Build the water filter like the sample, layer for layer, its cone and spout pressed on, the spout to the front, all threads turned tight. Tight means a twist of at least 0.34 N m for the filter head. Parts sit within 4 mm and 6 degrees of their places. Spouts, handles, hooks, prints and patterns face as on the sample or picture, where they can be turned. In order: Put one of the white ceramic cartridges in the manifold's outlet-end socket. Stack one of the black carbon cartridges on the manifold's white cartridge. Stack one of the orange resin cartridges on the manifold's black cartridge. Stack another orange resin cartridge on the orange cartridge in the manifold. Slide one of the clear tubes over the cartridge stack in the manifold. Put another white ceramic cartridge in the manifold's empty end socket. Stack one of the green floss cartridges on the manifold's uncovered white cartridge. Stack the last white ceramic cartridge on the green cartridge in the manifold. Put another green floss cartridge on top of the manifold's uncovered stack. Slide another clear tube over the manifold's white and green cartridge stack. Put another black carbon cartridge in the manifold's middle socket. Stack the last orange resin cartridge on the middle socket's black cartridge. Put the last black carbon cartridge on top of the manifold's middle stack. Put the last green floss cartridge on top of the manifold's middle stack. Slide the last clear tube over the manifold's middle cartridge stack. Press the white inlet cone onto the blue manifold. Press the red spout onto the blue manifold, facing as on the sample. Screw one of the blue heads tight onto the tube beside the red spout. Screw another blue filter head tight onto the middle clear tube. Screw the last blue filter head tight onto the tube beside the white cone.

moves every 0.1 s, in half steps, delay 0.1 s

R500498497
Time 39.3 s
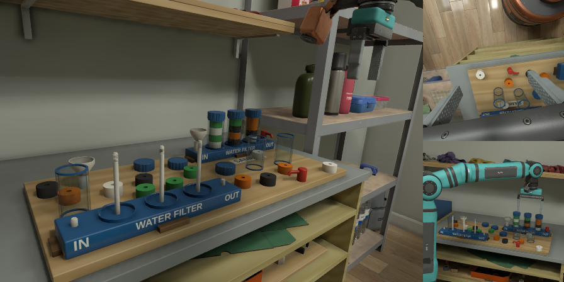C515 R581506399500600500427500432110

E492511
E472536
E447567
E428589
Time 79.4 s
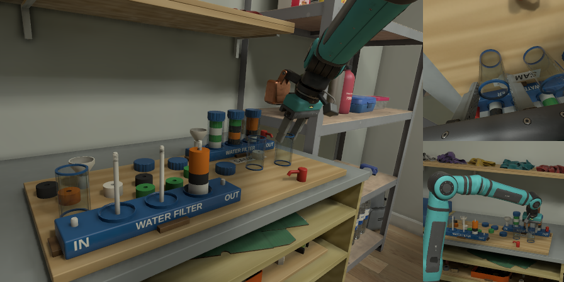C515 R554548435477593529421500439047

R474400468500498500500
R463386454500496500500
R453384440
R441400426500496500500
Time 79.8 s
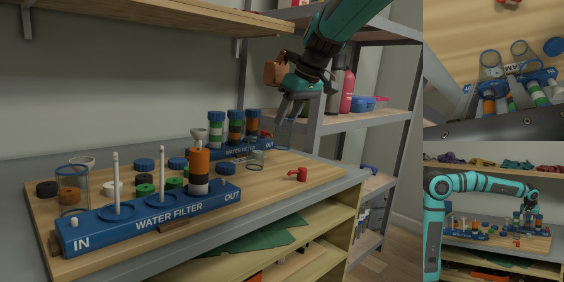C515 R549533429477593529422500438047

R426426410500494500500
R416450400
R410466391502494501500
R408472388502494501500
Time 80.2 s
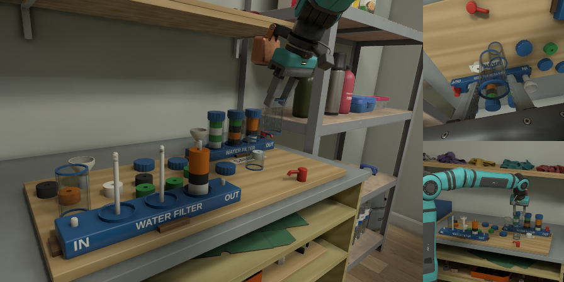C515 R538524417477593528423500436047

R408474389500494500500
R406474389500494500500
R408474389499494502500
R408474390499492502500
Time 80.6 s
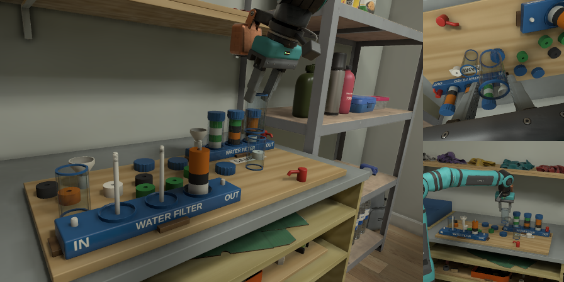C515 R522519398476593528425501434047

R408474389
R407474389500492500500
R408478388
R412484392499494501500
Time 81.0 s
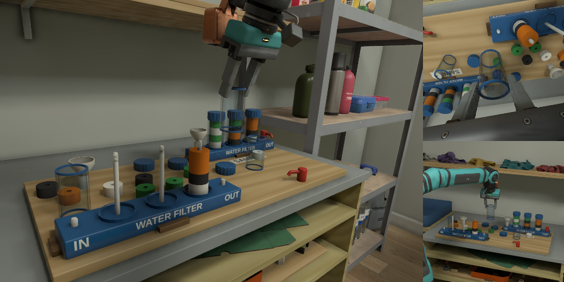C515 R508516381475593527428501431047

R421494403500494503500
R439502425
R464502454
R483500477
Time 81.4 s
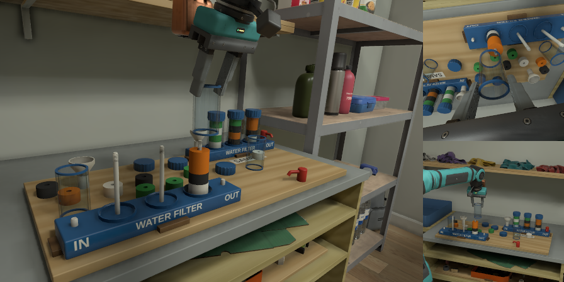C515 R497516368474593527430501429047

hold
hold
hold
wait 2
R501500499
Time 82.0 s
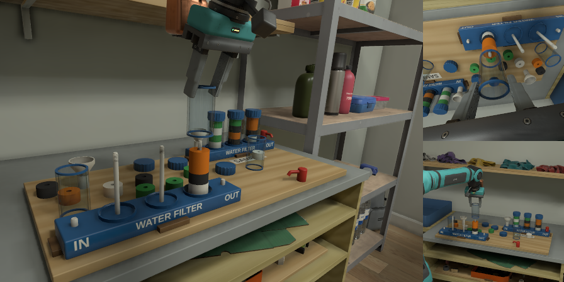C515 R496516367473593526430500429047

R503500500
hold
hold
hold
hold
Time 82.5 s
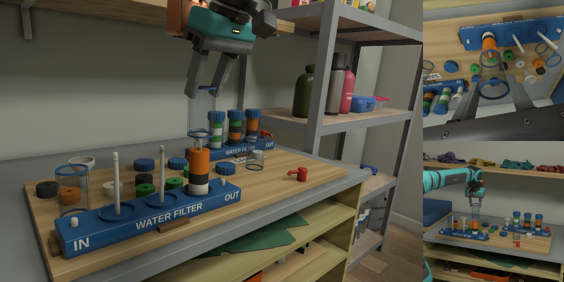C515 R496516368473593526430500429047

R500520497499500499500
R501538496
R503548497497500500500
R501544499
R501556499
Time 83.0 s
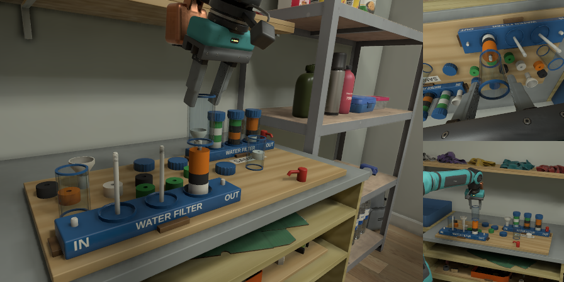C515 R496521367474593525430500429047

R501576499
R501596499
R501600499
R501582499
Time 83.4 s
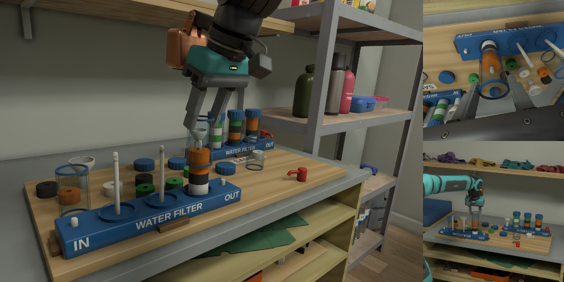C515 R496533368473593525430499429047

R501556499
R500530497
hold
hold
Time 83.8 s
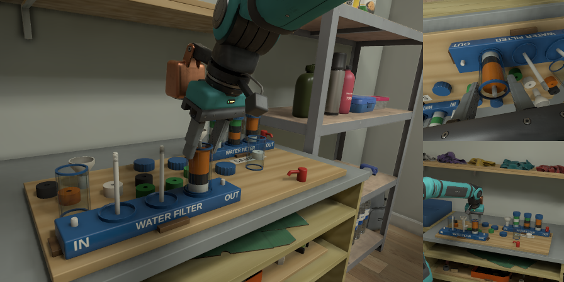C515 R496543368473593525430499429047

hold
R501498499500500500512
hold
hold
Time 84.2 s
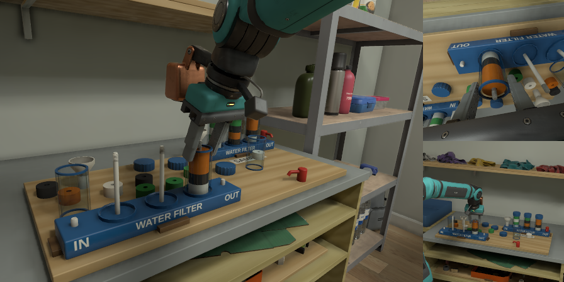C515 R496543368473593525430499429048

hold
R501494499
R501472499
R503442500
R508408509500496500500
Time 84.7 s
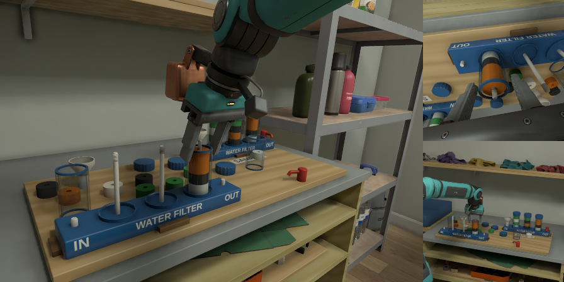C515 R496541368473593525430499429059

R514390523500488500500
R529406553500476500500
R545438582500464500500
R558476604500456500500
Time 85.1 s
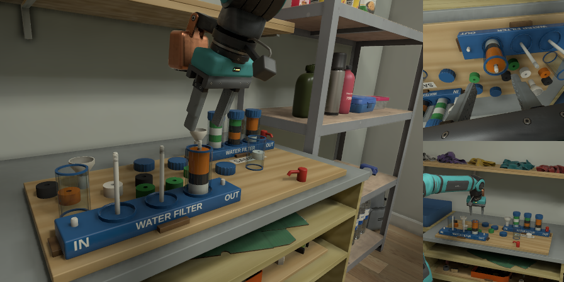C515 R498528371472593524433499426059

R562500614501450502500
R564512617501450502500
R565516617501450502500
R566518617500450500500
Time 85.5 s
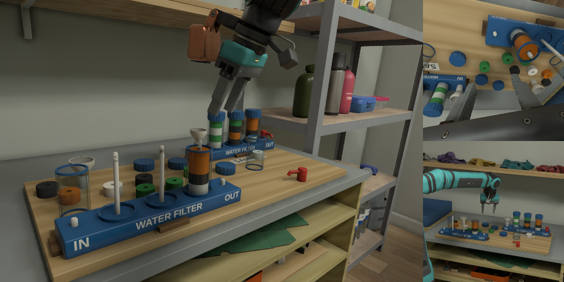C515 R508526390466593515457499410059

R566520615500450500500
R565520615502448499500
R564518615502450499500
R563518616500450500500
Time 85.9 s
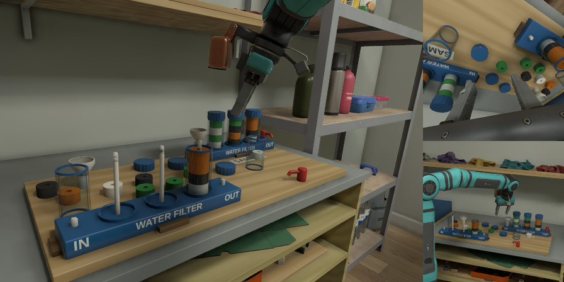C515 R518529408463593505483499401059

R564518614500450500500
R564520614500450500500
R564522614500450500500
R562534613500450500500
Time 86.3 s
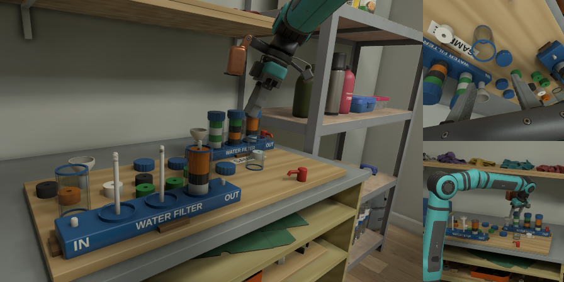C515 R528532427463593495510499401059

R560550609500452500500
R548578586500462500500
R533602561500472500500
R519614532
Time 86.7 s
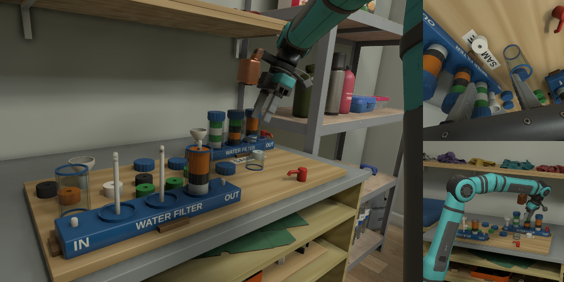C515 R537541443465593486534499406059

R508608512
R504576502
R501542498
hold
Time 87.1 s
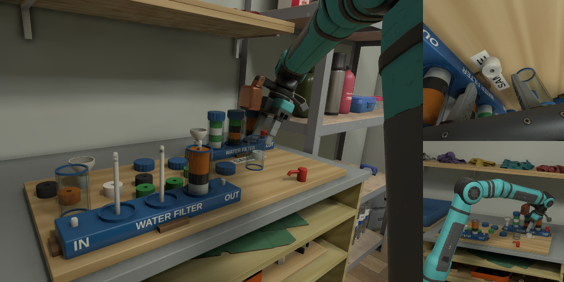C515 R538557446465593484539499408059

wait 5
R499496497
hold
hold
R500510496503500499488
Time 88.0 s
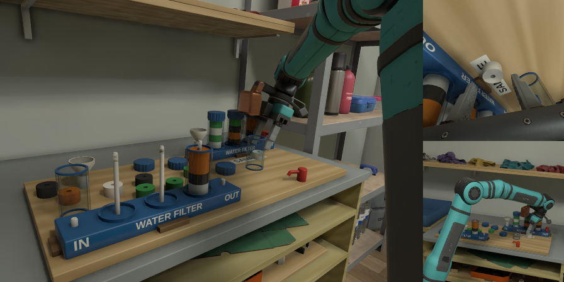C515 R538558446466593485539499408059

R498524495
R498532495
R499530497
R501520498
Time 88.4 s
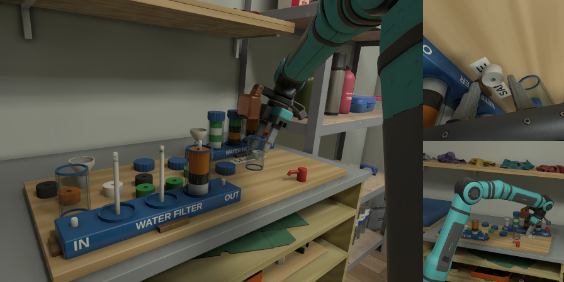C515 R538562446466593485539500408047

R501510498
hold
hold
hold
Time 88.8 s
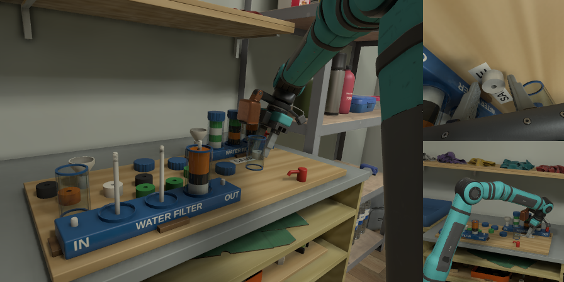C515 R538564446466593485539500408047

R499496497502500501483
hold
hold
hold
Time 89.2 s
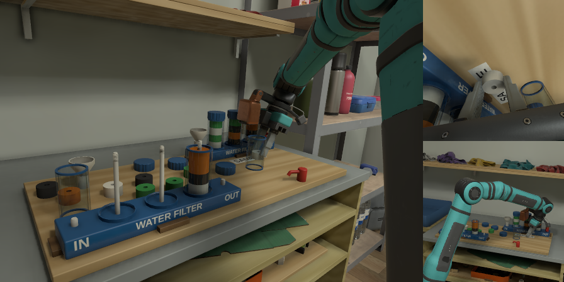C515 R538564446466593486539500408034

R501492498
R501470498500500500495
R502442496
R500406496
R494382489500502500500
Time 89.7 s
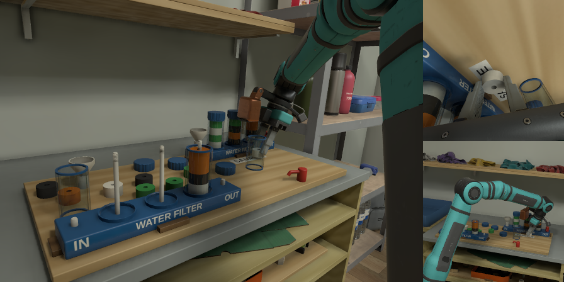C515 R538559446466593486539500408033

R480376470500510500500
R462384445500520500500
R445406418500528500500
R430430400500534500500
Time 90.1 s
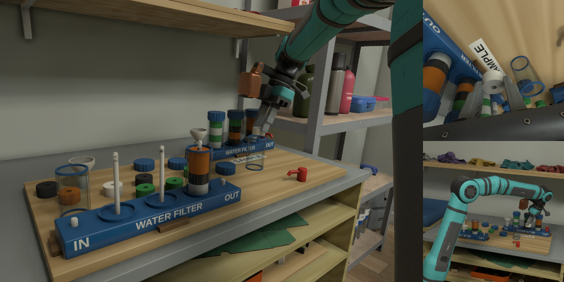C515 R535542441465593488533500406033

R422454389500538500500
R419470385500542500500
R419478382500542502500
R419480382500544502500
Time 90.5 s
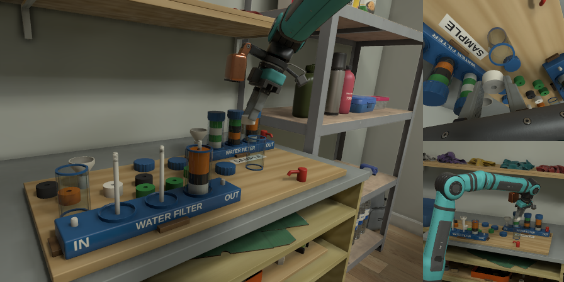C515 R523534425464593495513500401033

R419480382500542502500
R419480381500542500500
R419480382500542500500
R419480382500542500500
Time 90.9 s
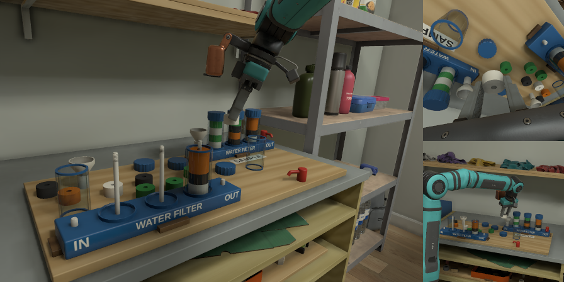C515 R512532409463593503492500400033

R419480382500542502500
R420480381500542502500
R418480383500542502500
R419480383501542502500
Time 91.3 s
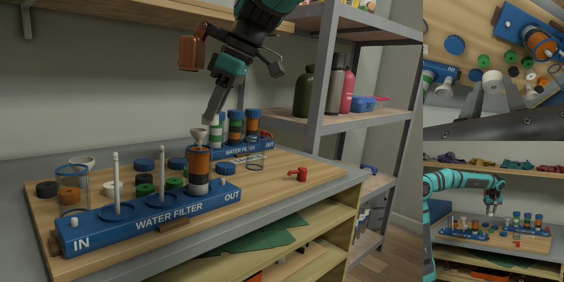C515 R497529388465593512467500406033

R419480383501542502500
R420480382501542502500
R420480382500542500500
R420482382500542500500
